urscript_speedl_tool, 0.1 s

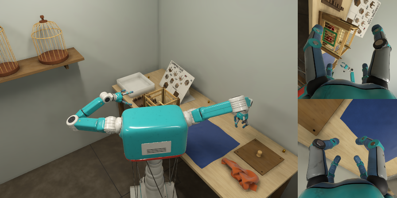R 673 1197 1289, 0 100 1, -55 -1 83, 54, tips 0 -34 123, 34 0 123, 0 34 123, -34 0 123. L -200 1087 1518, 73 41 55, -40 -40 82, 126, tips 0 73 123, 73 0 123, 0 -73 123, -73 0 123. Base. Camera 1353, -1 59 81, 100 2 0

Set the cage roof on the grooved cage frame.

speedl(in_tool([0.000, -0.184, 0.041, 0.00, 0.00, 0.04]), a=5) # right
rq_move(145) # right
set_thumb([0.000, 0.000, 0.000]) # right
set_index([0.000, 0.000, 0.000]) # right
set_middle([0.000, 0.000, 0.000]) # right
set_ring([0.000, 0.000, 0.000]) # right
speedl(in_tool([0.000, 0.000, 0.000, 0.00, 0.00, 0.00]), a=5) # left
rq_move(0) # left
set_thumb([0.000, 0.000, 0.000]) # left
set_index([0.000, 0.000, 0.000]) # left
set_middle([0.000, 0.000, 0.000]) # left
set_ring([0.000, 0.000, 0.000]) # left
set_base([0.000, 0.000, 0.00])
